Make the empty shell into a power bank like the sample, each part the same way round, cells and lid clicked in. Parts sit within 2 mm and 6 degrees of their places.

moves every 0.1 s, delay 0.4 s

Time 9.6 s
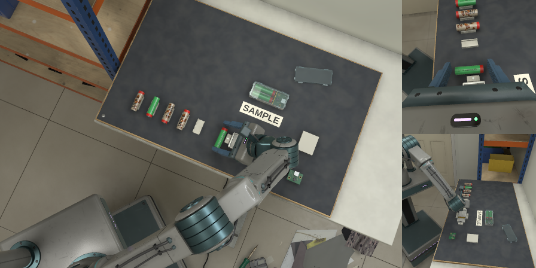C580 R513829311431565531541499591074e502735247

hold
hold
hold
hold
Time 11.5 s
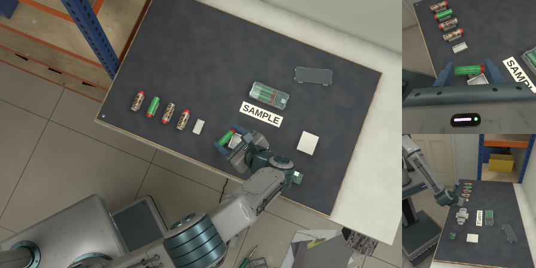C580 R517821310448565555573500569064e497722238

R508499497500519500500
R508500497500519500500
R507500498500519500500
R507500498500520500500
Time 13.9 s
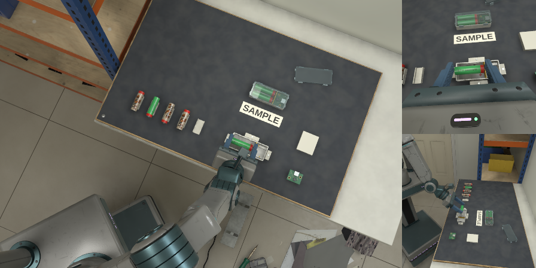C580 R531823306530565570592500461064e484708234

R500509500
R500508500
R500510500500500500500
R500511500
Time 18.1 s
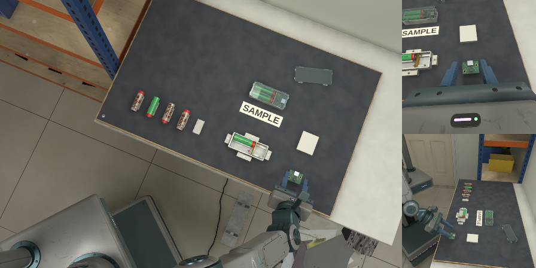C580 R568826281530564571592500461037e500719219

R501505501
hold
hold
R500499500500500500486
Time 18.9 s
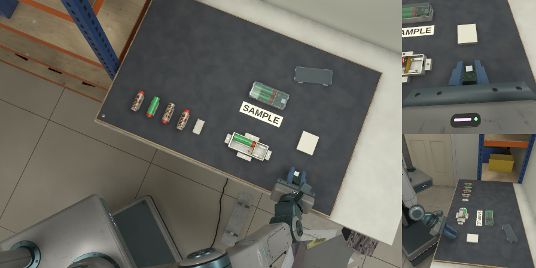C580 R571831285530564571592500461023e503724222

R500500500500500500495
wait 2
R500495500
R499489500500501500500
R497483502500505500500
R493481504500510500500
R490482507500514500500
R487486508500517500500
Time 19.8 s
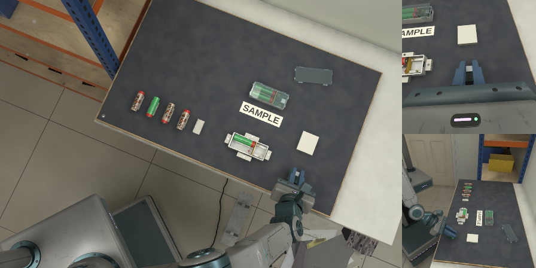C580 R571830285530564571592500461013e503724222

R486492508499520500500
R485496507499520500500
R486498507499520500500
R488499506500520500500
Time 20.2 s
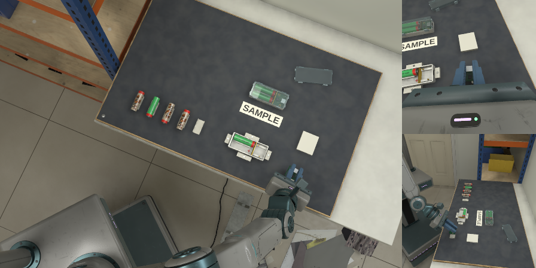C580 R568823287540564566585500448013e497717223

R489500506500519500500e467497545
R490501504500516500500e464502549
R491501504499515500500e457508558
R492500504499515499500e448516564
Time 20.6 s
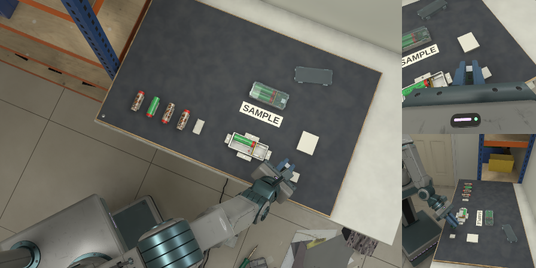C580 R563821290556565552568500427013e486711236

R491498505500517499500e443522564
R490498506500518499500e442527558
R489498507500519499500e443530550
R488499507499520499500e447531541
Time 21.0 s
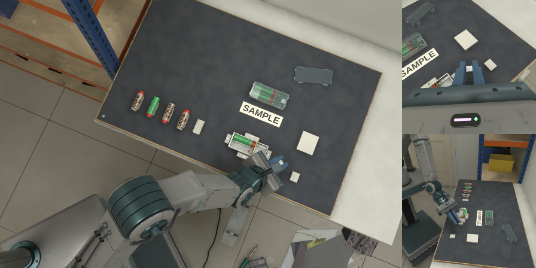C580 R559822292564565540553500415013e473711255

R487499507499521499500e454527531
R487498507500521499500
R487500507500520499500
R487501507500520499500
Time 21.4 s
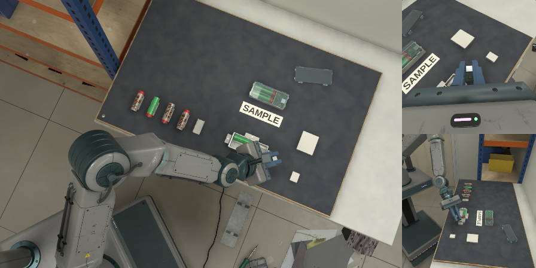C580 R555821295572565525532500405013e451720277

R486502507499520499500
R486503507499519500500
R487504506500518500500
R490505505500516500500e504504502
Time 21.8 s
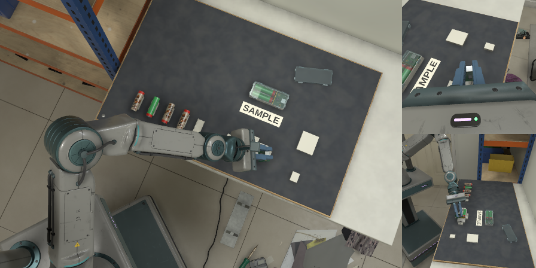C580 R549821298576564504505500400013e435729287

R491505504500513500500e507503501
R493505504500510500500e508501500
R494505503500508500500e506502501
R496504502500506500500e506502501
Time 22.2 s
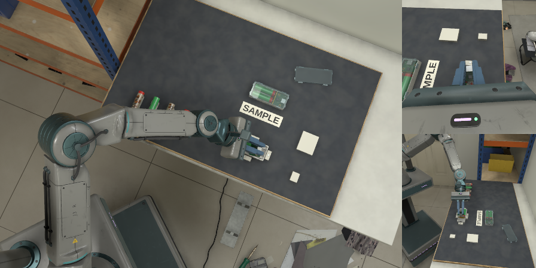C580 R543822301574564481475500403013e430734290

R498503501e505500500
R499501500500501500500e504499499
R500500500e502499499
Re501500500
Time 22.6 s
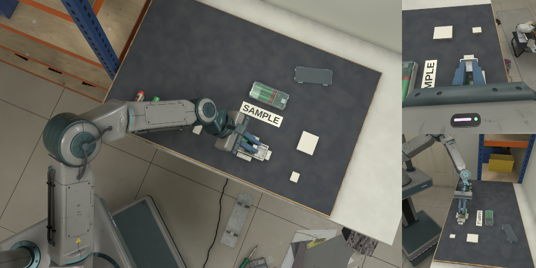C580 R540824302571564472463500407013e433735291

hold
R500500500
R501501500
R508503497e509500499
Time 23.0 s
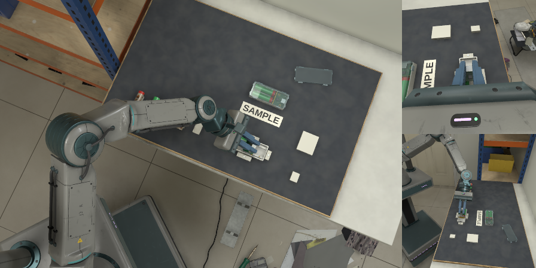C580 R540825302570564469460500408013e434735291

R515505494e518499497
R519506493500499500500e523498496
R516506494e520498496
R510506497e514499497
R505506499e509501499
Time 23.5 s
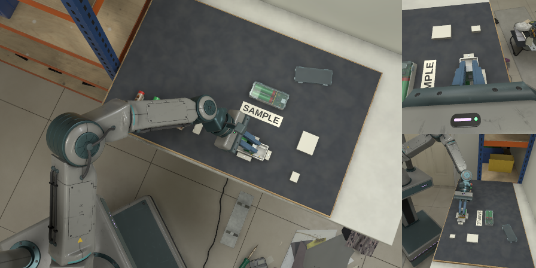C580 R540826302570564470461500408013e435735291

R501506500e506501499
R500505500e504500499
R500506499e504501499
R500506500e504501500
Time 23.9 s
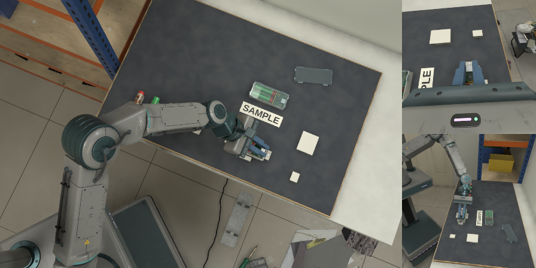C580 R547828300571564470461500408013e443735289

R500505500e505500499
R500505500e505500499
R500505500e504500499
hold
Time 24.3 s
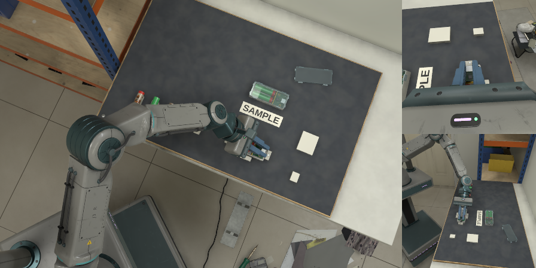C580 R547830300571564470461500408013e446735289

hold
hold
R500501500
R500498499
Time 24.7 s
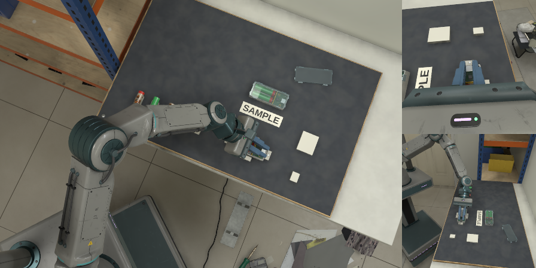C580 R547831300571564470461500408013e447735289

R500497499
hold
R500501500
R500504500
R500505500
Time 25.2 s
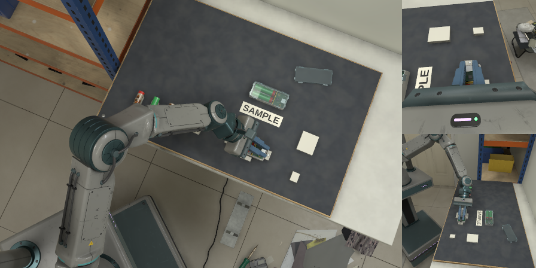C580 R547831300571564470461500408013e447734288

R500505500
hold
hold
R500498500
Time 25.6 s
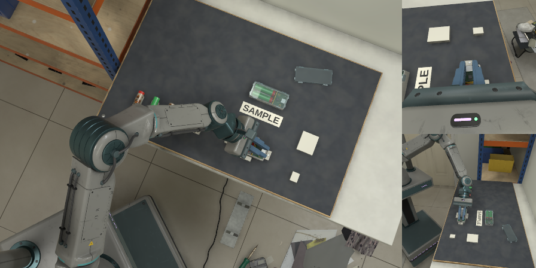C580 R547831300571564470461500408013e447734288

R499493501
R493488503
R485488506
R480491509
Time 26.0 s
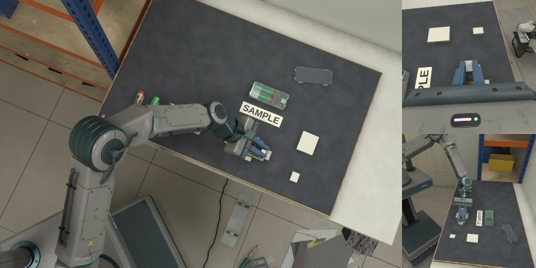C580 R547831300571564470461500408013e447735289

R481495509
R488498505
R495499502
hold
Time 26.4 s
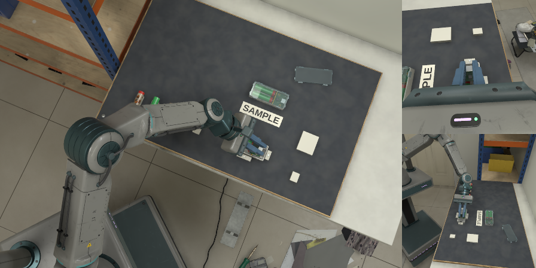C580 R543827302571564470461500408013e445731287

hold
hold
R508501496
R516502492500499500500
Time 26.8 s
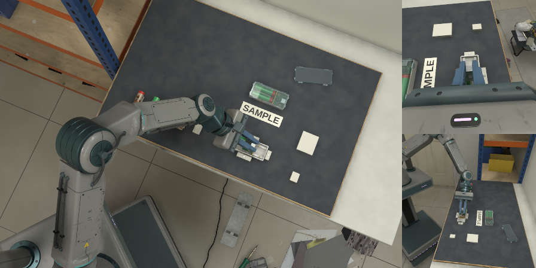C580 R539826303571564470461500408013e442730287

R520504490
R517505492
R510506495
R505507498
R501506499
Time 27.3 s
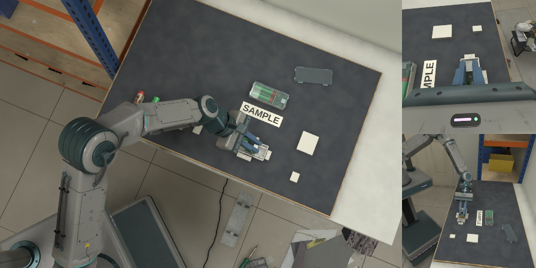C580 R542826302571564470461500408013e444730287

R500506500
R500506500
R500506500
R500505500
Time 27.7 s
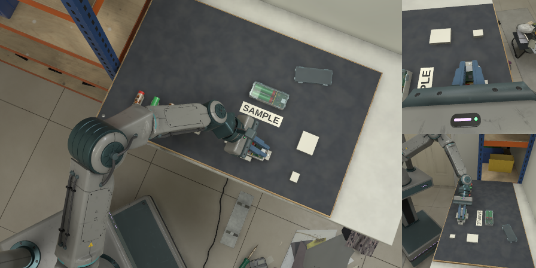C580 R547829300571564471462500408013e447732287

R500505500
hold
hold
R500501499
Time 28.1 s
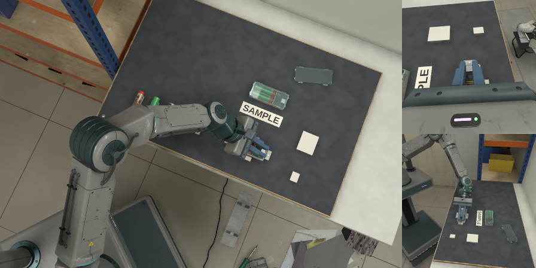C580 R547831300571564471462500408013e447734288

R500498499
R500497499
hold
R500501500
R500504500
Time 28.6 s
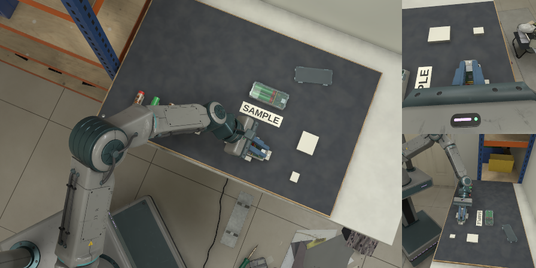C580 R547831300571564471462500408013e447734288

R500505500
R500504500
R500503500
hold
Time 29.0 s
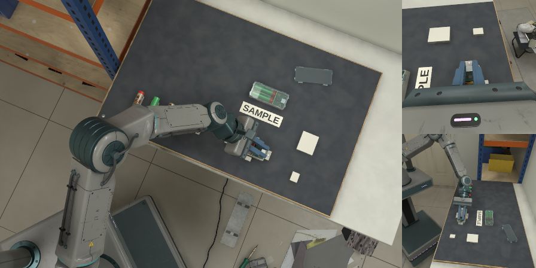C580 R547830300571564471462500408013e448734288

hold
hold
R500500499500500500510
R500500499500500500505
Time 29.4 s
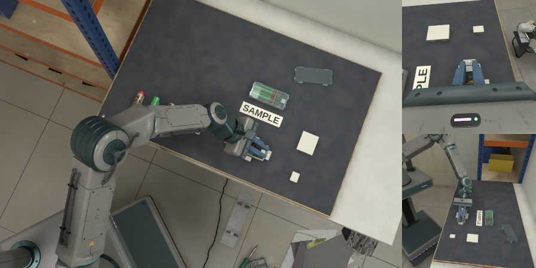C580 R547832300571564471462500408013e448735288

hold
R501500500
R501497500e498499500
R500491500e497494497
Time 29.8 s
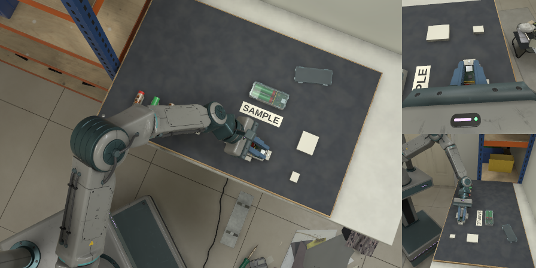C580 R547832300571564471462500408018e448735288

R493485503e493488494
R482480507501500501500e488482492
R468480514501500502500e480480492
R456482519
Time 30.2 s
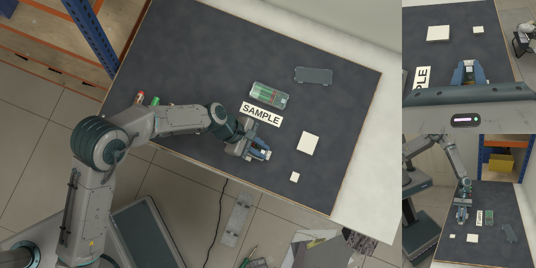C580 R547832300571564471462500408018e447735288

R450488522500500502540e477482491
R448492522501500502540e481483490
R449495522501501502540
R448498522501501502524
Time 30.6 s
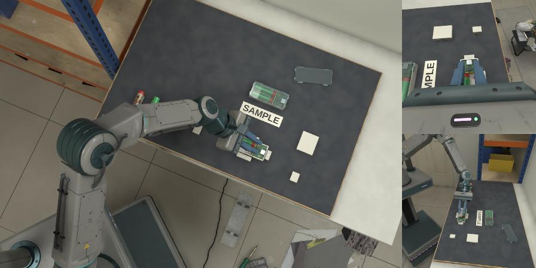C580 R539824303570565471462500407018e443729286

R448500523
R448500522501500502500
R448500522501500503500e487496497
R448500522e490497497
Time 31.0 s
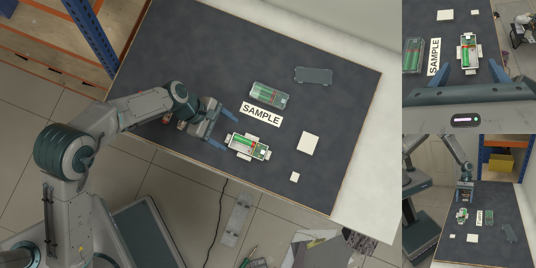C580 R518821312568568472462500408082e434722282

R449502522501501502500e487501500
R448503522501501502500e484505503
R451504521e491505503
R458504518500500502500
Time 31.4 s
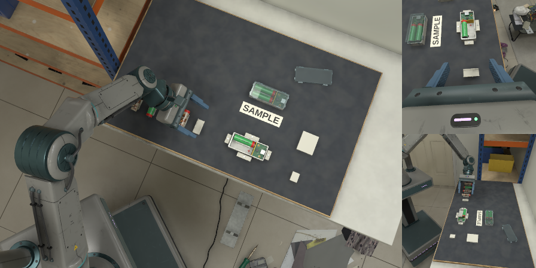C580 R499821320566570473462500408082e425721281

R467504514501500502500
R474504511
R483504507
R490503505
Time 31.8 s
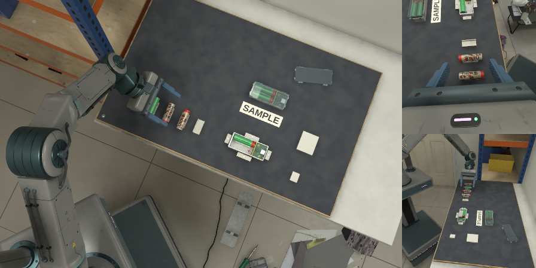C580 R476822330564572473461500408082e421722282

R495502502
hold
hold
hold
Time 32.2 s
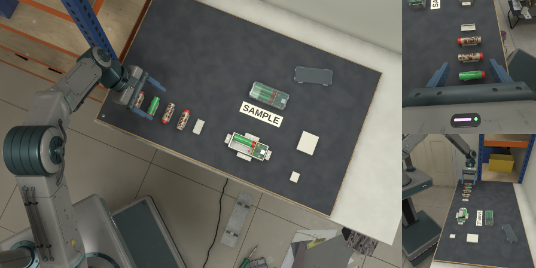C580 R467824333563573473461500408082e418724283

hold
hold
R501499499
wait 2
R500500500
hold
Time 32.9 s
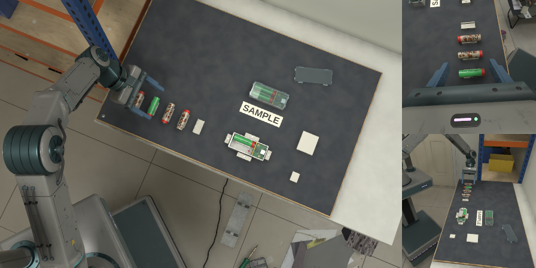C580 R466824334563573473461500408082e417724283

hold
R498506499500500501496e505502502
R496512499500500501492e508504504
R496515499e506506506
R497514499e502507505
R498511499
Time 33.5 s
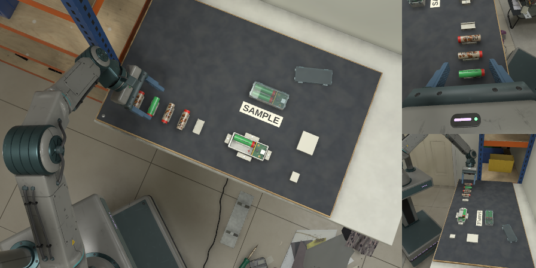C580 R466824334563573473461500408080e417724283

R500507499
R500503500
hold
hold
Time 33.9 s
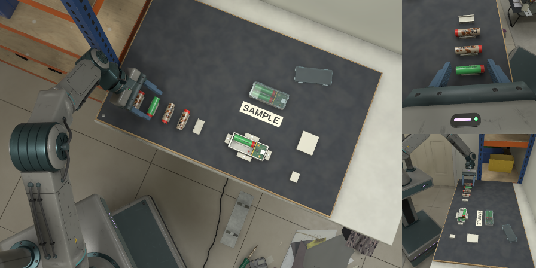C580 R464829334562573473461500408074e419726285

R500500500500500500479
hold
hold
hold
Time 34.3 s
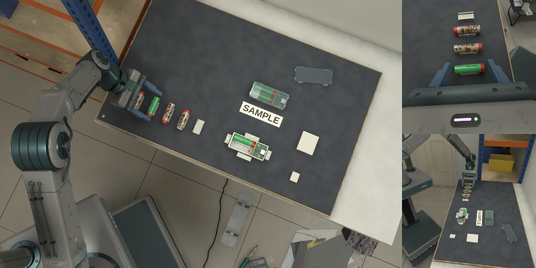C580 R464831334562573473461500408074e419727286

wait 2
R500495500
R502490499500499500500
R508484497500495500500
R515483493500491500500
R522484490500486500500
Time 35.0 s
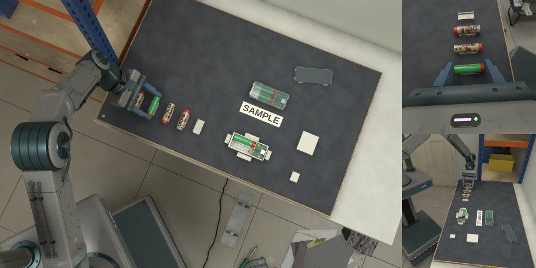C580 R464831334562573473461499408064e419728286

R527488488500482500500
R530492488500480500500
R531495488500480500500
R530497488500480500500
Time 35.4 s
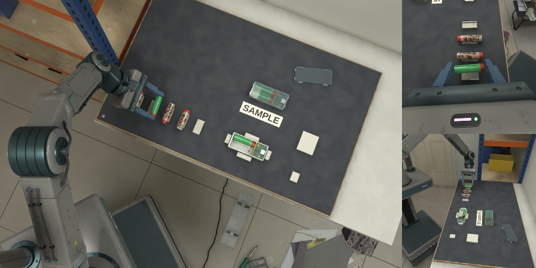C580 R468825332564573478469499405064e420723282

R529499488501480500500
R529500488501480500500
R529500488500481500500e501491491
R528500488500482500500e499494494
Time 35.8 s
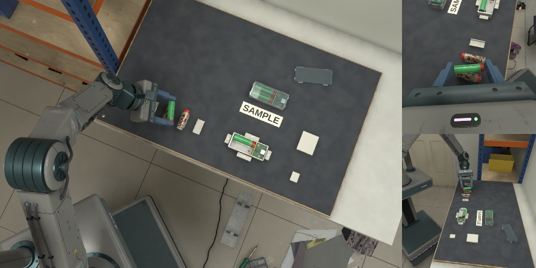C580 R480822327568573496495499400064e423714275

R526499489500482500500e498496496
R524500490500483501500e510495494
R522500490500484501500e530491489
R523501491500484500500e546488483
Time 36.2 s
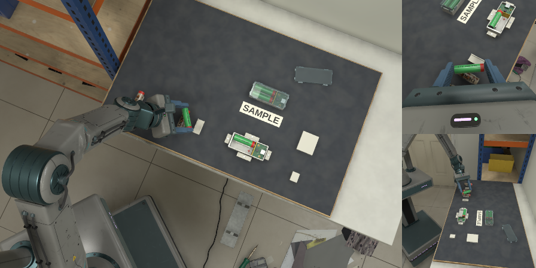C580 R492822323566573515522500403064e425709270

R524500491501482500500
R526499491501481500500
R526498490501480500500
R526499490500480500500
